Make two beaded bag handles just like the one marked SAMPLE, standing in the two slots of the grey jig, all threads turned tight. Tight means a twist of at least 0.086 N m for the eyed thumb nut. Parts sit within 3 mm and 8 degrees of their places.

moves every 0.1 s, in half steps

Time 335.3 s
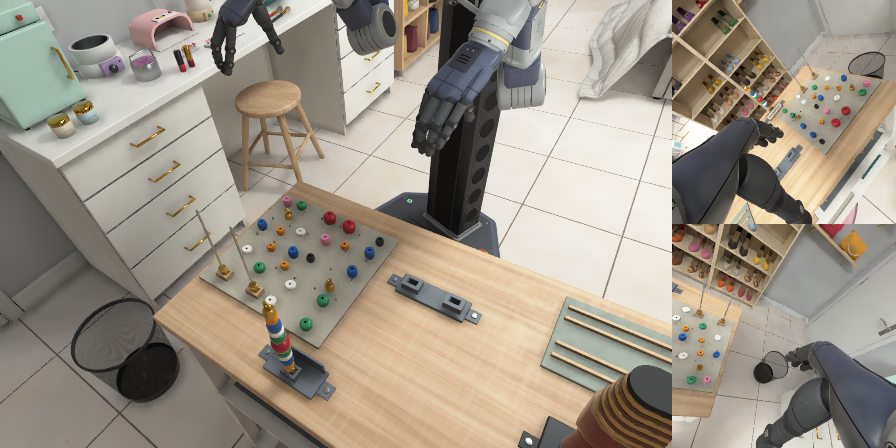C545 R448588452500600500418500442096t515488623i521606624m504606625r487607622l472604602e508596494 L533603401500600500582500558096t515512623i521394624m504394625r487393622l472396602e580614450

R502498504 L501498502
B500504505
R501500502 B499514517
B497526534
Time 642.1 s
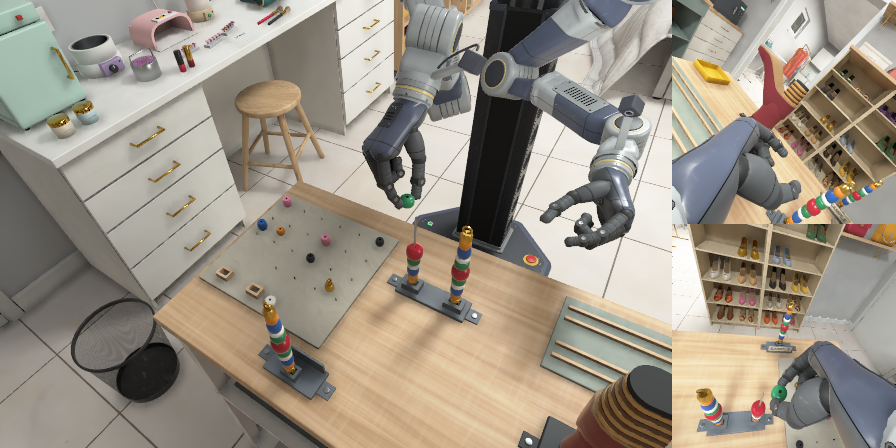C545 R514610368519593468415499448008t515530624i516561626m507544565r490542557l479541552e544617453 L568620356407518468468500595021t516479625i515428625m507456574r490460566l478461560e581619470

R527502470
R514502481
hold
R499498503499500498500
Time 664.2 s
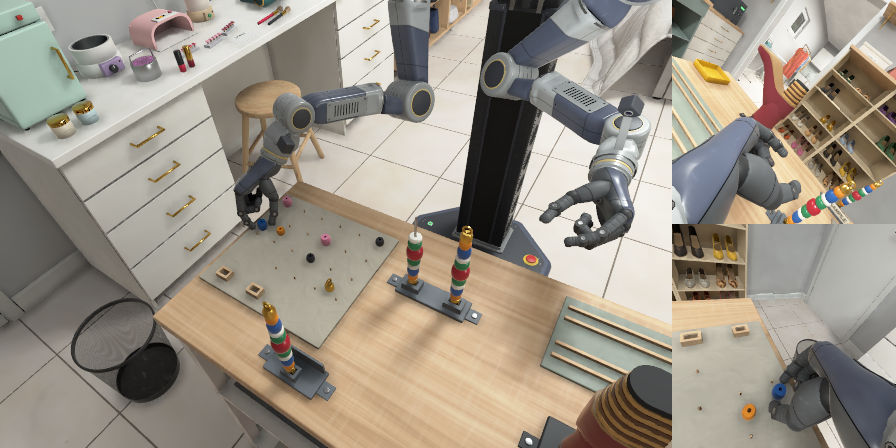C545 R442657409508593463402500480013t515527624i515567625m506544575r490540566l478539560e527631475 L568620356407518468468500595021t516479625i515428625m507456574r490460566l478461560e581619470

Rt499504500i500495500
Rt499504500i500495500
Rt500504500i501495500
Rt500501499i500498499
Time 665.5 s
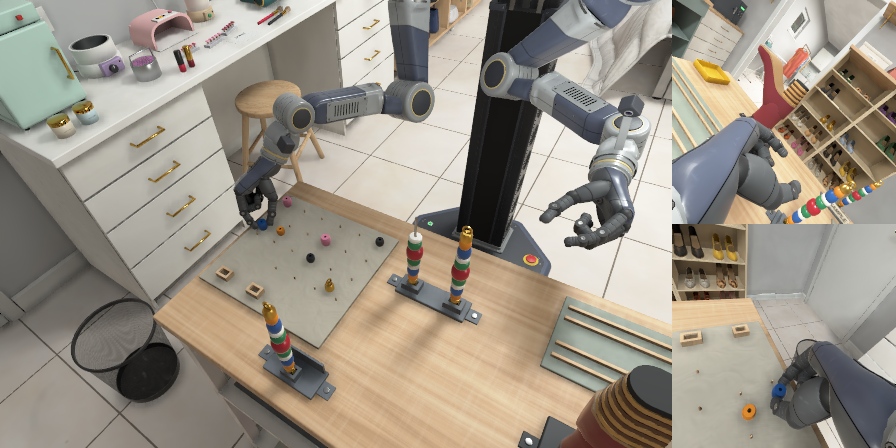C545 R442657409508593463402500480007t515531624i516562625m506544567r490540559l479539554e527631475 L568620356407518468468500595021t516479625i515428625m507456574r490460566l478461560e581619470

hold
R502498499
Rm500500498r499501499l500501499
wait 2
R503478501
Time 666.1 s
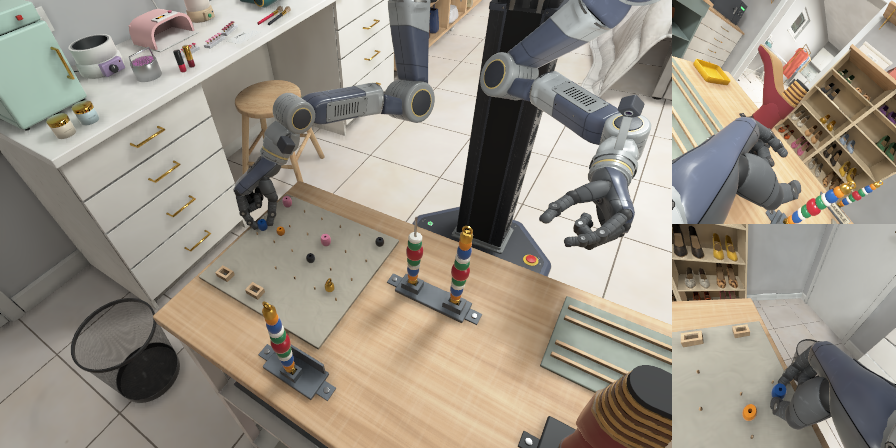C545 R442657409508593463402500480007t515531624i516562625m506544564r490542557l478541552e527631474 L568620356407518468468500595021t516479625i515428625m507456574r490460566l478461560e581619470

R504452500
R517432493500498500500
R533422485500494500500
R553432472500492500500
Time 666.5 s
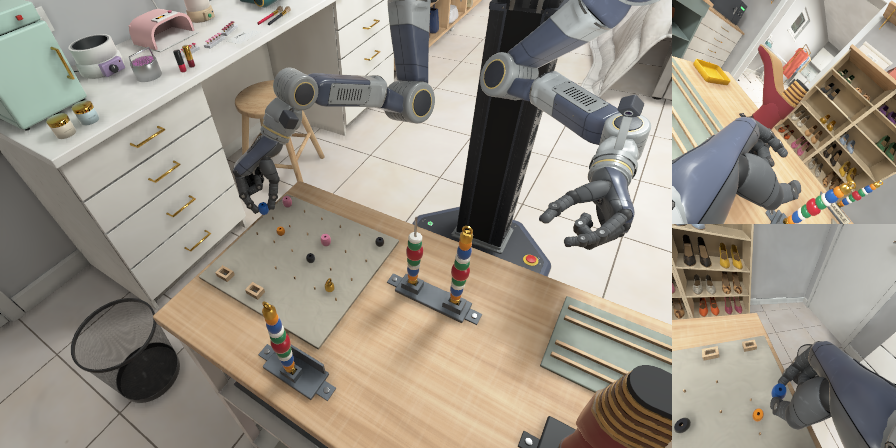C545 R447642406508593463403500478007t515531624i516562625m506544564r490542557l478541552e527629471 L568620356407518468468500595021t516479625i515428625m507456574r490460566l478461560e581619470

R571448462500490500500
R580456459500488500500
R582458458500488500500
R580458457500488500500
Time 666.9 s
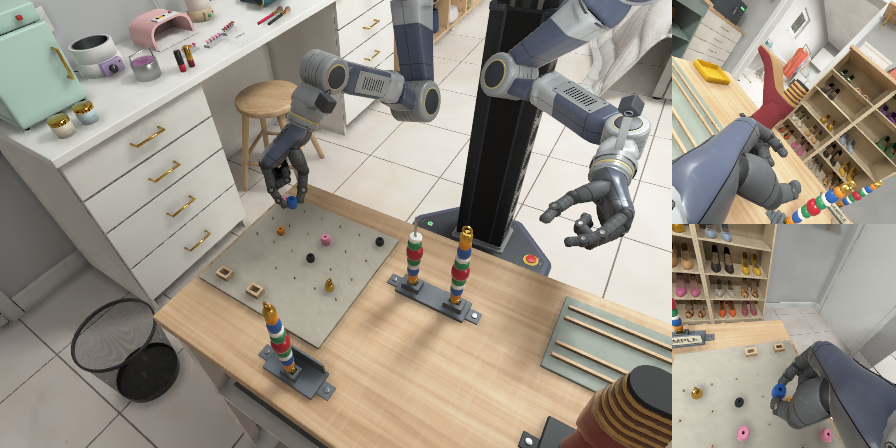C545 R465632397511593464405499469007t515531624i516562625m506544564r490542557l478541552e530629470 L568620356407518468468500595021t516479625i515428625m507456574r490460566l478461560e581619470

R580458457500488500500
R580460457500488500500e521488476
R580460459500488500500
R580460459499488498500
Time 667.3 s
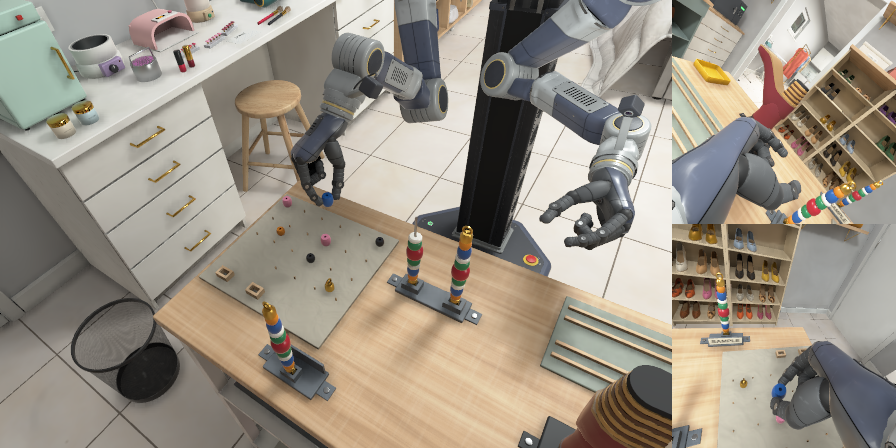C545 R483623387514593465408499461007t515531624i516562625m506544564r490542557l478541552e535627465 L568620356407518468468500595021t516479625i515428625m507456574r490460566l478461560e581619470

R580458457499488498500
R580458457500488500500
R580460459500488500500
R580460459500488500500
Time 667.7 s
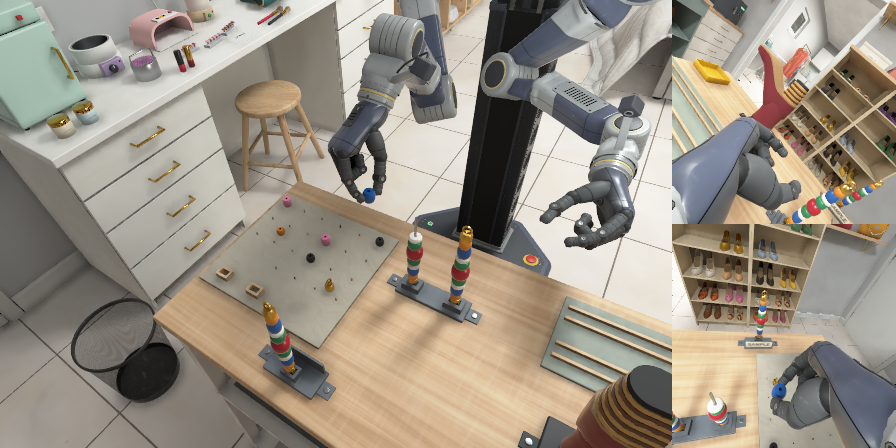C545 R501614378517593467412499453007t515531624i516562625m506544564r490542557l478541552e539623459 L568620356407518468468500595021t516479625i515428625m507456574r490460566l478461560e581619470

R576462458500488500500
R564474457500492500500t501506499r500501500
R551488456499494498500
R534498462
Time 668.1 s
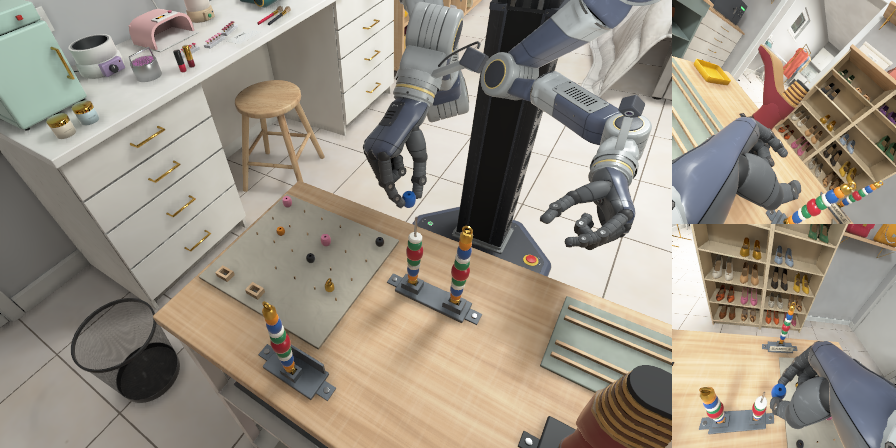C545 R514610368520593468415500448007t516531624i516562625m506544564r490542557l478541552e543618453 L568620356407518468468500595021t516479625i515428625m507456574r490460566l478461560e581619470

R522504469
R512502482500500500500
hold
hold
hold
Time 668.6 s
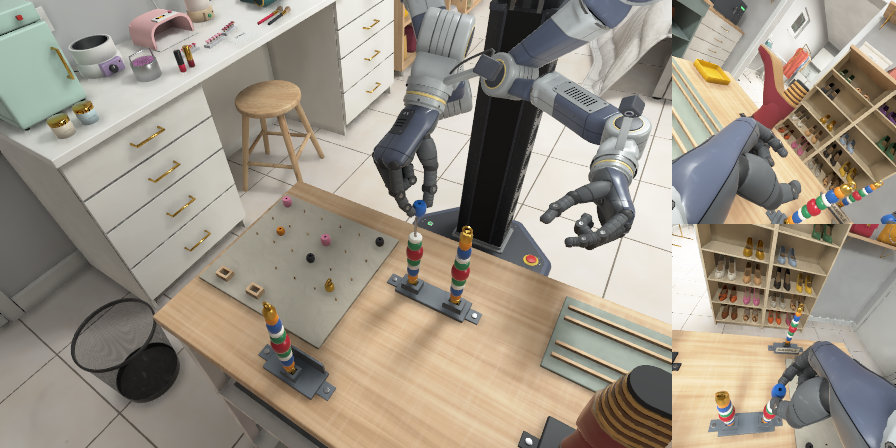C545 R517611365520593468415500448007t516531624i516562625m506544564r490542558l478541552e544616451 L568620356407518468468500595021t516479625i515428625m507456574r490460566l478461560e581619470

hold
R499500503
R497500503
hold
hold
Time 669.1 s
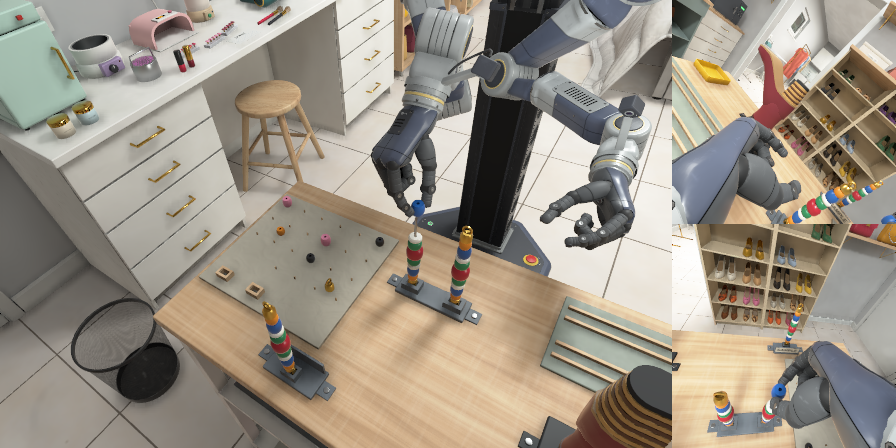C545 R516611365520593468415500448007t516531624i516562625m506544564r490542558l478541552e544616452 L568620356407518468468500595021t516479625i515428625m507456574r490460566l478461560e581619470

hold
R500502504
R500506504
R499506503
R501508502
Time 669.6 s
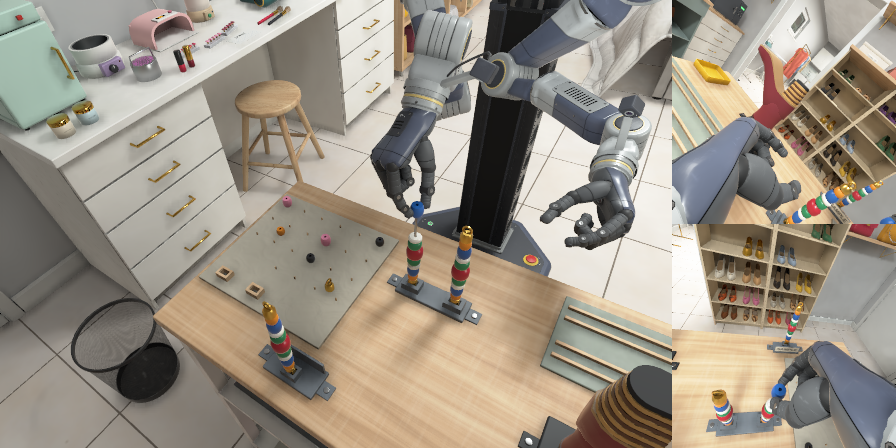C545 R516612365520593468415500448007t516531624i516562625m506544564r490542558l478541552e543617452 L568620356407518468468500595021t516479625i515428625m507456574r490460566l478461560e581619470

R501508502
R501510502
R501514502
R501520502
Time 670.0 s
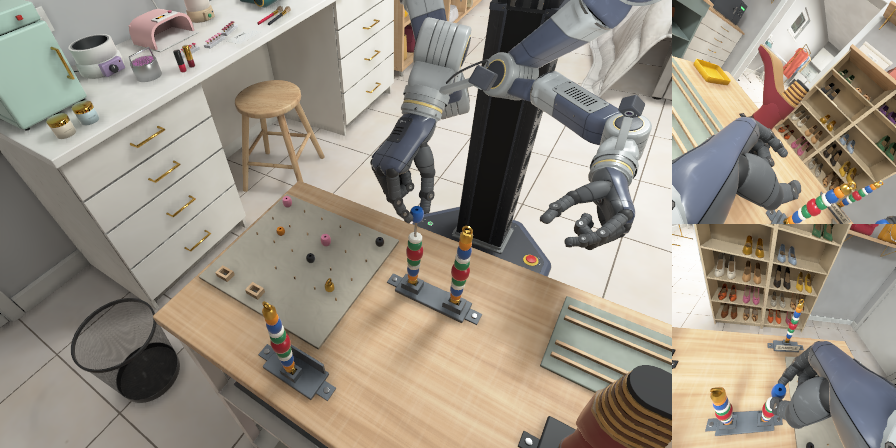C545 R516615365520593468415500448007t516531624i516562625m506544564r490542558l478541552e543618454 L568620356407518468468500595021t516479625i515428625m507456574r490460566l478461560e581619470

R501520502
R501516502
R499510503
hold
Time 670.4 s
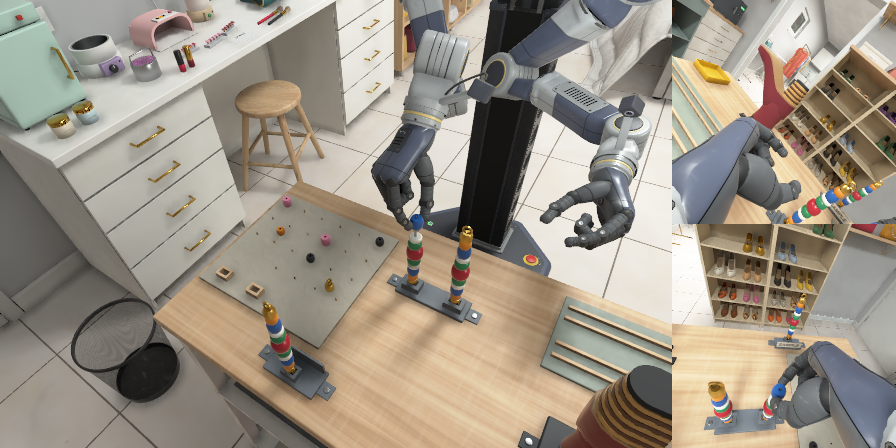C545 R516619365520593468415500448007t516531624i516562625m506544564r490542558l478541552e543620456 L568620356407518468468500595021t516479625i515428625m507456574r490460566l478461560e581619470

hold
hold
R501508502
R501518502
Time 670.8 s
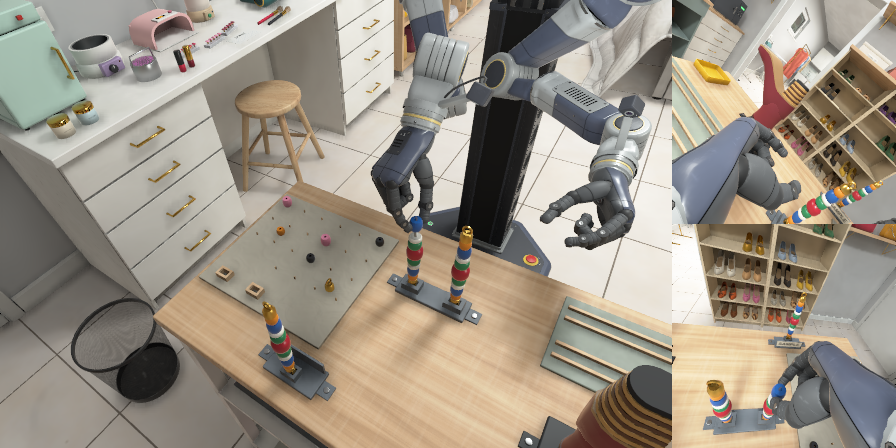C545 R516620365520593468415500448007t516531624i516562625m506544564r490542558l478541552e543620456 L568620356407518468468500595021t516479625i515428625m507456574r490460566l478461560e581619470

R501520502
R501516502t500505499i500495499
Rt500502500i500498500
Rt500499500i500501500
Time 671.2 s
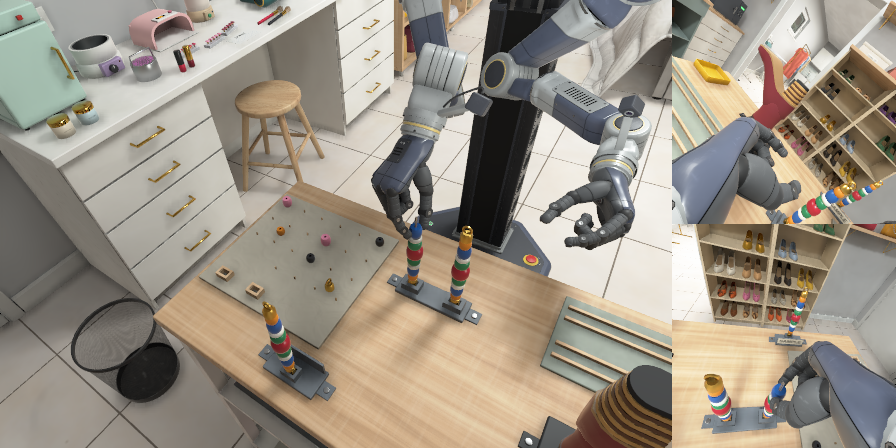C545 R516623365520593468415500448008t516531625i515562626m506544564r490542558l478541552e542621458 L568620356407518468468500595021t516479625i515428625m507456574r490460566l478461560e581619470

Rt500498500i500502500
Rt500497500i500503500
R501500502t500496500i500504500
Rt500495500i500506500m500498503r500498503l500499503
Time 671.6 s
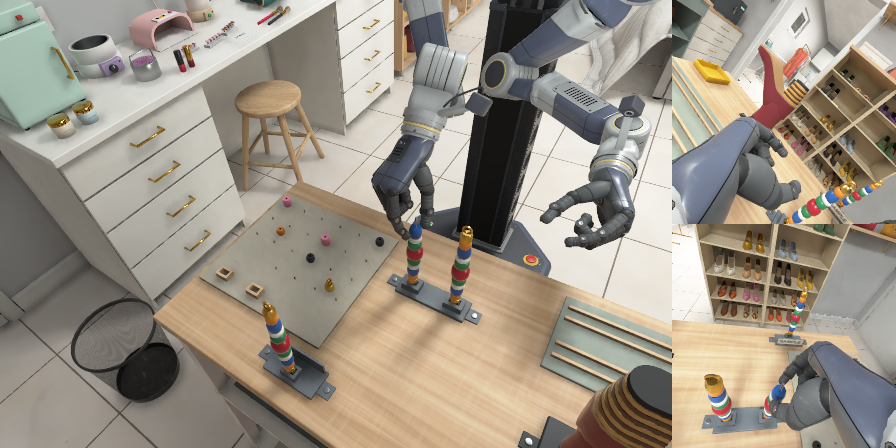C545 R516623365520593468415500448013t515527625i516566626m506544564r490542558l478541552e542621458 L568620356407518468468500595021t516479625i515428625m507456574r490460566l478461560e581619470

Rt500496500m500499507r500498504
Rm500499507r500497504
Rm500501506r500498503l500500502
Rr500500502
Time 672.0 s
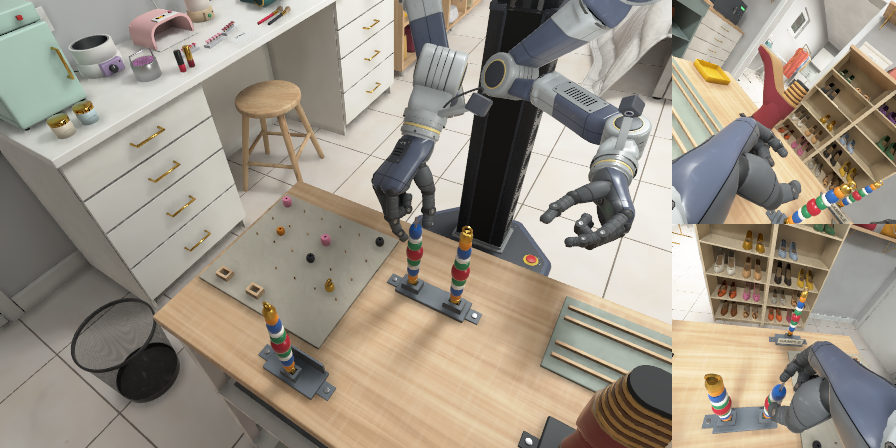C545 R516623365520593468415500448018t515524625i516570626m506543572r490539563l478540556e542622458 L568620356407518468468500595021t516479625i515428625m507456574r490460566l478461560e581619470

Rr500500502l501500502
Rm500500501
Rm500500501r500500502l500500502
Rl500500502
Rr500501501
Rr500501501
R498496505l501499501
R490490519
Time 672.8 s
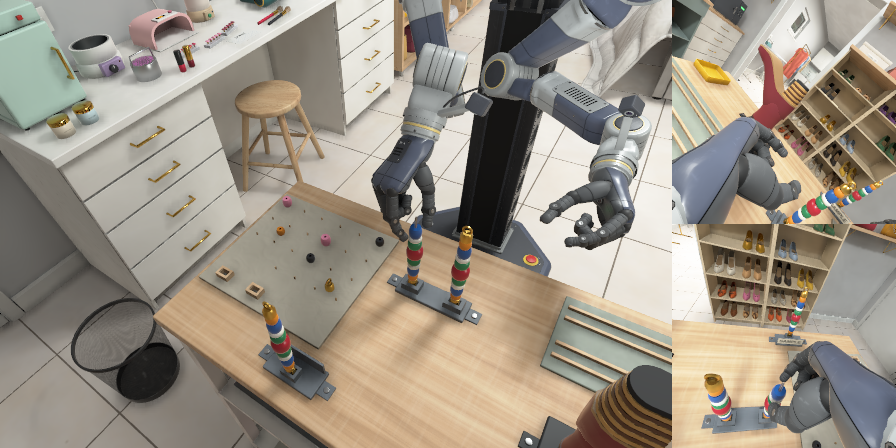C545 R516623365520593468415500448018t515524625i516570626m506543574r490540566l478540559e542622458 L568620356407518468468500595021t516479625i515428625m507456574r490460566l478461560e581619470

R478486537
R462490550500502500500e497512519
R445498557500506500500t500501500i500499500
R434514555500508500500
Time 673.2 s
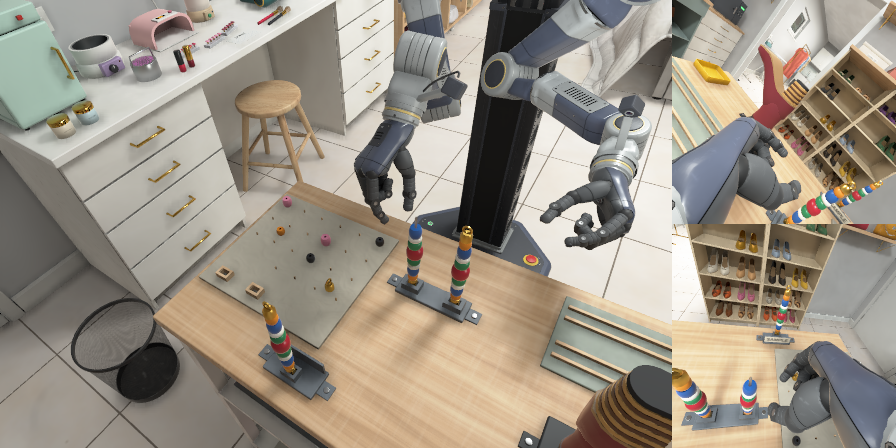C545 R507621375519593467414500449018t515524625i516570626m506543574r490540566l479539560e541624462 L568620356407518468468500595021t516479625i515428625m507456574r490460566l478461560e581619470

R423528551500508500500
R420532548500510500500
R419532546500512500500
R422534547500510500500
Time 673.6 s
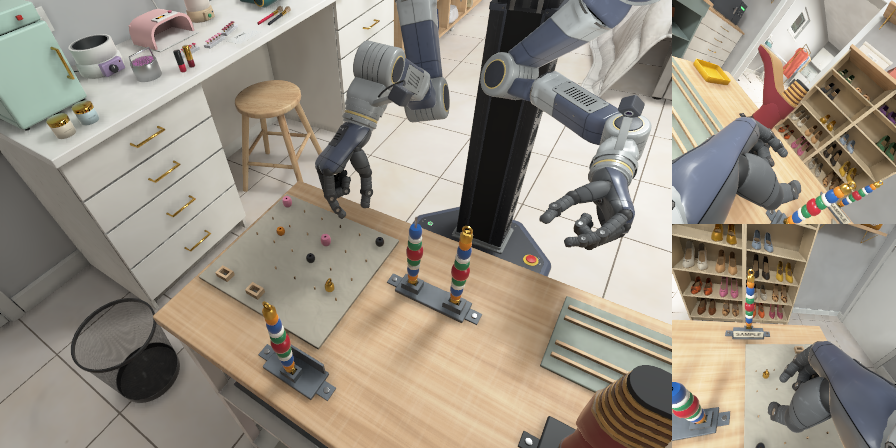C545 R490628385517593466410500456017t515525625i516570626m506543574r490540566l479539560e536628469 L568620356407518468468500595021t516479625i515428625m507456574r490460566l478461560e581619470

R422532547501510502500
R422532547501512502500
R422532547500512500500
R422534547500510500500
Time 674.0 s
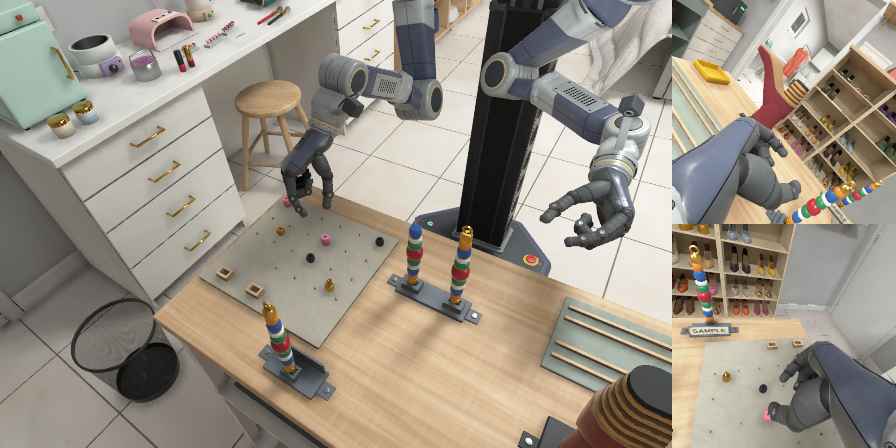C545 R471636395514593465407500464017t515525625i516570626m506543574r490540566l479539560e532630473 L568620356407518468468500595021t516479625i515428625m507456574r490460566l478461560e581619470

R423534544498510501500
R427538543498510501500
R434542540500510500500
R460542525
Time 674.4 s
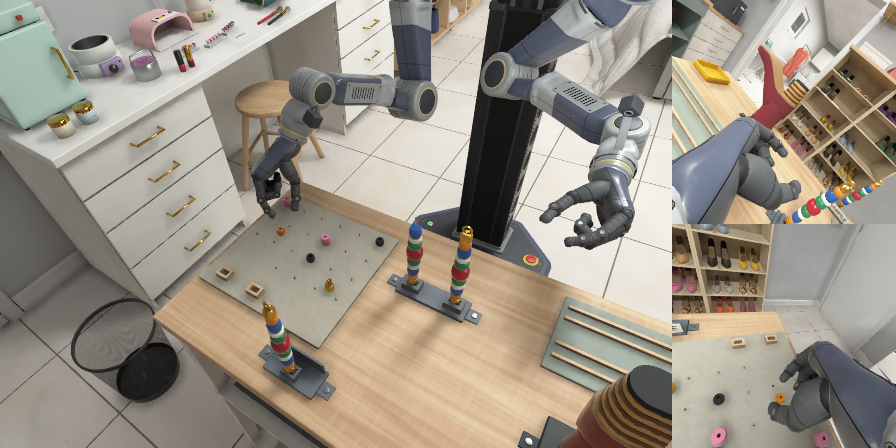C545 R455645404511593464404500471017t515525625i516570626m506543574r490540566l479539560e529631475 L568620356407518468468500595021t516479625i515428625m507456574r490460566l478461560e581619470

R487536510
R502520504
R503504501
hold
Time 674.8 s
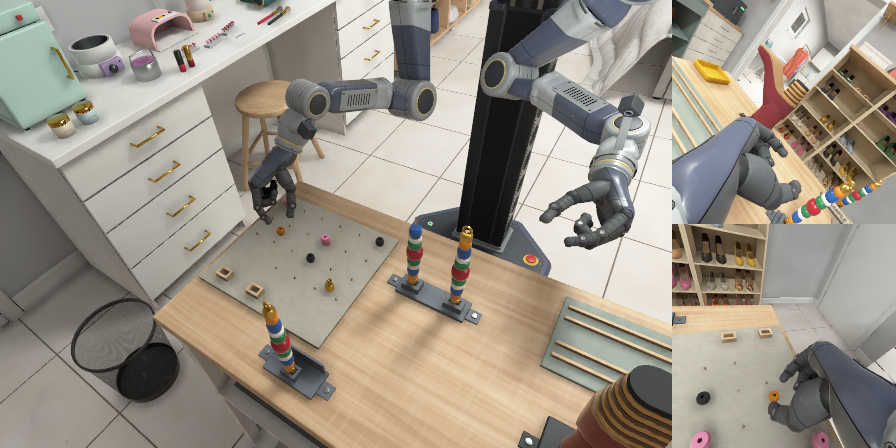C545 R453650405511593464404500471017t515525625i516570626m506543574r490540566l479539560e529632477 L568620356407518468468500595021t516479625i515428625m507456574r490460566l478461560e581619470

hold
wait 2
R504498500
hold
hold
